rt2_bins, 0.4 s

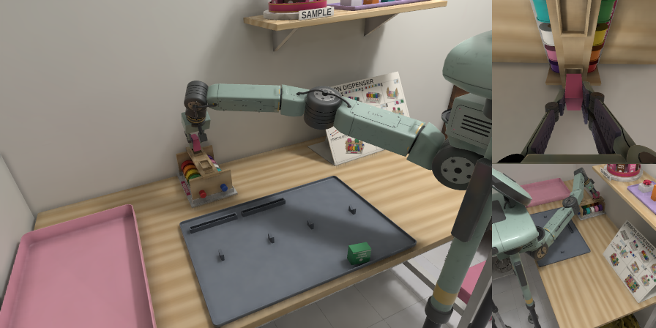R 883 458 168, 57 -4 -82, 6 100 0, 24. Base. Camera -145 722 668, 79 -35 -51, -44 -89 -7

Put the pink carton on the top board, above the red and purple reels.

0 128 128 125 129 128 128 224 128 128 128
